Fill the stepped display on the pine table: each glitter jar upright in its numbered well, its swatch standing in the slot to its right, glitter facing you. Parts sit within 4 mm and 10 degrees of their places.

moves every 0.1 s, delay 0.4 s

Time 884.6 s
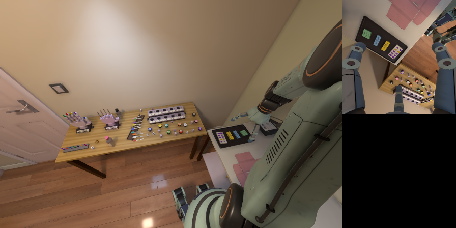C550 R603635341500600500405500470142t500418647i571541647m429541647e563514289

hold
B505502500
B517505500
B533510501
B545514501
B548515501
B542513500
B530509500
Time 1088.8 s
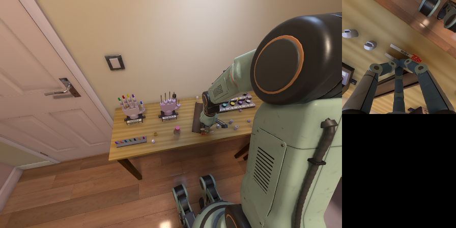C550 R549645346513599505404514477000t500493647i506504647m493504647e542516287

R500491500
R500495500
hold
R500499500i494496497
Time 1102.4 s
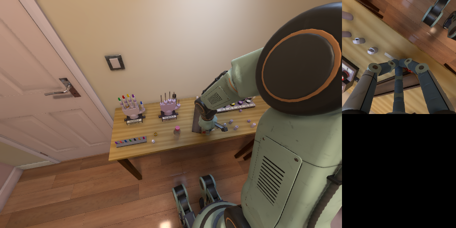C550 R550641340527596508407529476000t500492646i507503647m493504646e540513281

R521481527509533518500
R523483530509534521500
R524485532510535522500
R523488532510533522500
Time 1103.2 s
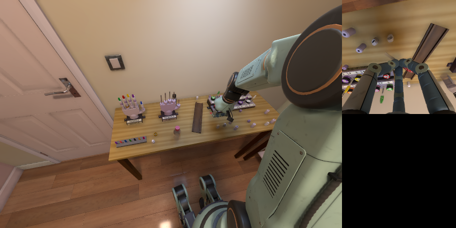C550 R564626361491597521418481554000t500492646i507503647m493504646e549512281

R521505533511526521500
R518510531510523519500
R514514527509519516500
R509514519506513511500
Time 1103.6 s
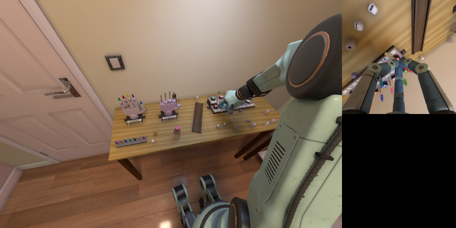C550 R573624376474586544459449576000t500492646i507503647m493504646e556516288

R504511511503507506500
R501506505501503503500
hold
hold
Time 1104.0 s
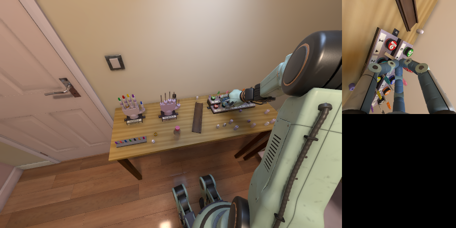C550 R580629388471574561495435576000t500492646i507503647m493504646e563523297

hold
hold
R500504501
R500507502501499501500
R501507502
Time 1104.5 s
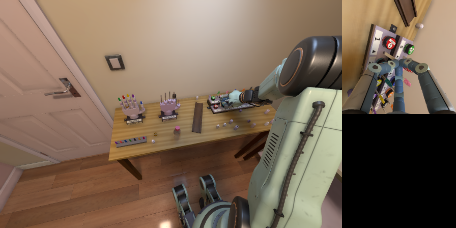C550 R580630389470572562499434575000t500492646i507503647m493504646e564524298

R502505502
R501503502
R501502503
R501502503
R500502502501500500500
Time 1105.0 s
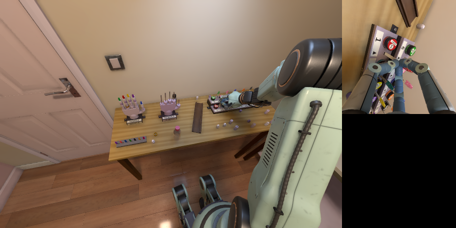C550 R580633390469571563499434575000t500492646i507503647m493504646e566526300

R500502498506501500500
R500502495512502500500
R500502492514503498500
R499502491512502496500
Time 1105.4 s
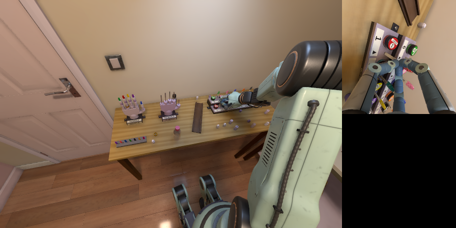C550 R581634391469571563498433575000t500492646i507503647m493504646e566527301

R498502491508501493500
R498502491504500492500
R497503492501500493500
R497505494500500494500
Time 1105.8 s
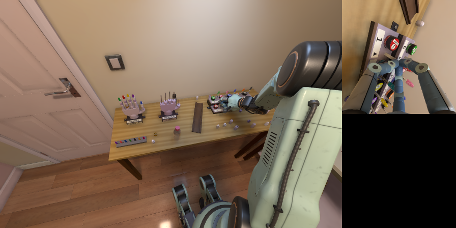C550 R581634389472561574499422563000t500492646i507503647m493504646e566527300

R499506496500500496500
R500504498
R500502499
hold
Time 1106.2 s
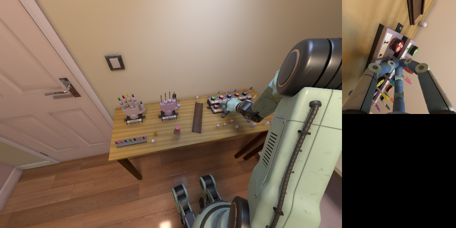C550 R580635386479559578491419559000t500492646i507503647m493504646e564525299

hold
hold
Rt500501499i497499498m503499498
Rt500497499i502502499m498502499
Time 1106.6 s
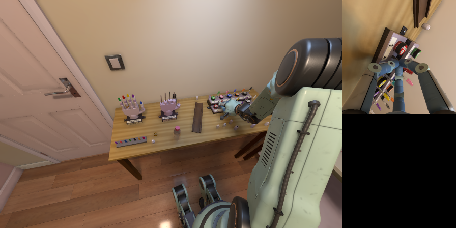C550 R580637385480559578489420558000t500492646i507503647m493504647e564525300

Rt500494500i505504500m495503500
hold
Rt500496501m496502501
hold
R501498497
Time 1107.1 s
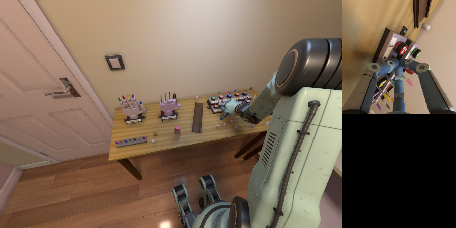C550 R580637385480559578489420559004t500489646i509505646m491505646e564525300

R501494494
R502487489
R504482484
R505477481
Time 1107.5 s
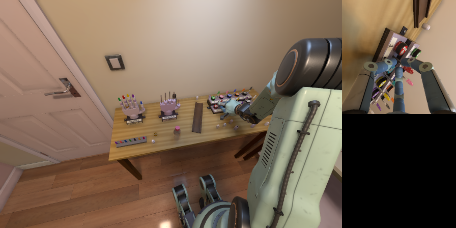C550 R580637384480559578489420559012t500486647i512507647m488507647e564525300

R504474481
R503479485
R502486490
hold
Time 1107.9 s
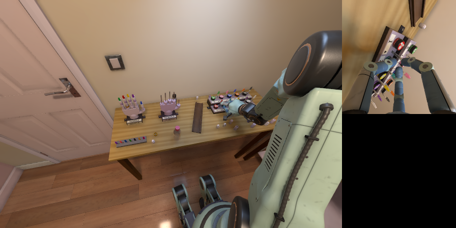C550 R582629378480559578489420558013t500486647i512507647m488507647e562520292

R500498499
hold
hold
hold
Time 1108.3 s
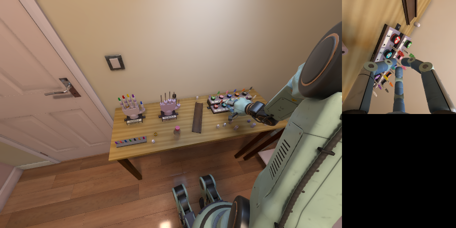C550 R583622373480559578489420558013t500486647i512507647m488507647e560515286

hold
hold
hold
hold
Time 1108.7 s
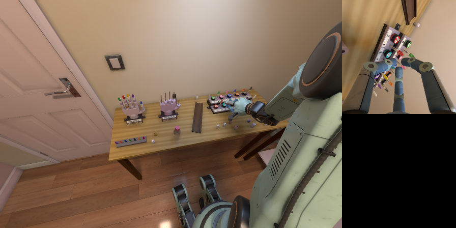C550 R583622373480559578489420559013t500486647i512507647m488507647e560515286

hold
hold
hold
hold
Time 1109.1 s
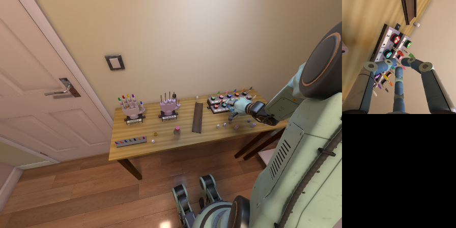C550 R583622373480559578489420559013t500486647i512507647m488507647e560515286

done
